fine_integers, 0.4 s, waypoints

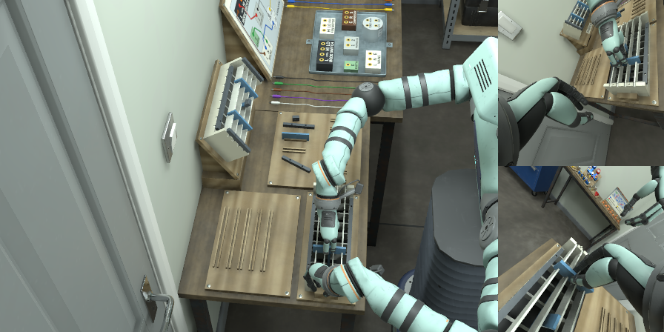R 466 168 92, -3 0 -100, 1 100 0, 2, tips 12 32 105, 18 47 106, 3 47 105. L 480 348 188, 0 0 -100, -77 64 0, 14, tips 13 -26 104, 18 -53 106, 3 -53 106. Base. Camera 462 1104 1523, 13 -63 -76, -99 -14 -6
46598,16845,9153,-138,-31120,-40,250,1224,3161,10511,1773,4652,10606,305,4689,10548,48008,34814,18762,13264,-28446,56,1416,1290,-2600,10423,1765,-5298,10553,309,-5254,10554,0,0,0

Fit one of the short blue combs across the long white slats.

46595,16883,8761,-135,-31116,-46,30,1253,3730,10286,1746,4356,10458,340,4426,10425,48015,34810,18761,13265,-28447,52,1412,1306,-2609,10424,1796,-5348,10508,307,-5248,10549,5,2,2
